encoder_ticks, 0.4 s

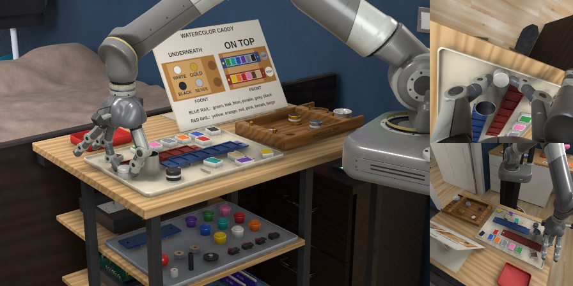R joints -29 47 -6 78 -13 62 6, 661 280 38, 4 0 -100, 100 0 4, 32, tips 0 -29 176, 30 125 157, 0 26 179, -30 124 157. Torso joints 703. Camera -444 1458 639, 55 -77 -33, -82 -58 -1
1719,2579,1984,2940,1903,2757,2114,32,0,-29,176,30,125,157,0,26,179,-30,124,157,703

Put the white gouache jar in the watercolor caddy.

1717,2550,1980,2931,1887,2802,2100,17,0,-27,176,30,116,164,0,23,178,-30,117,164,704
